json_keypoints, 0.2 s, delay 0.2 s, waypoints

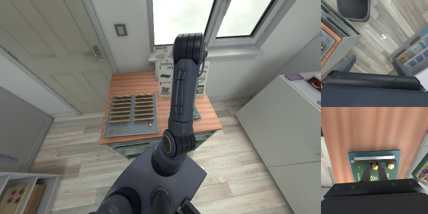R 213 -511 72, 0 0 -100, 87 -50 0, 20. L 471 357 301, 0 0 -100, 0 100 0, 110. Base. Head -46 56. Camera 22 -52 756, 39 -40 -83, -72 -69 0
{"right": {"points": [212.5, -511.3, 191.5, 195.8, -501.1, 71.5, 230.3, -521.0, 71.6]}, "left": {"points": [471.2, 357.4, 420.8, 471.0, 422.4, 300.9, 471.0, 292.4, 300.8]}, "base": [0.0, 0.0, 0.000], "head": [-0.803, 0.975]}

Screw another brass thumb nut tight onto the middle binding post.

{"right": {"points": [213.0, -511.4, 191.6, 210.4, -493.7, 71.6, 215.5, -528.8, 71.6]}, "left": {"points": [471.2, 357.9, 420.6, 471.1, 422.9, 300.6, 471.1, 292.9, 300.6]}, "base": [0.6, 0.4, 0.001], "head": [-0.802, 0.975]}
